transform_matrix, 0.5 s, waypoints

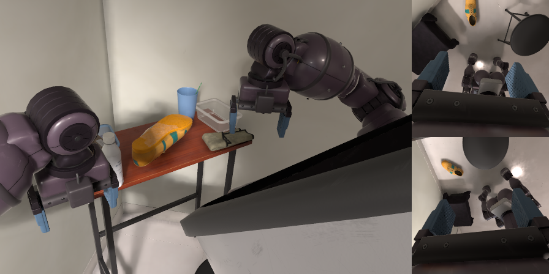R 616 -204 290, 0 0 -100, -60 -80 0, 94. L 612 178 248, 15 0 -99, -1 -100 0, 94. Camera 203 240 629, 68 -51 -53, -56 -82 7
right matrix: 0.799 -0.602 -0.003 0.616 -0.602 -0.799 -0.003 -0.204 -0.001 0.004 -1.000 0.290; gripper: 0.094
left matrix: 0.989 -0.013 0.150 0.612 -0.013 -1.000 -0.003 0.178 0.150 0.001 -0.989 0.248; gripper: 0.094

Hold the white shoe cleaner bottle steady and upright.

right matrix: -0.108 -0.994 -0.002 0.689 -0.994 0.108 0.003 -0.147 -0.003 0.002 -1.000 0.279
left matrix: 0.917 -0.033 0.397 0.661 -0.028 -0.999 -0.019 0.139 0.397 0.006 -0.918 0.213
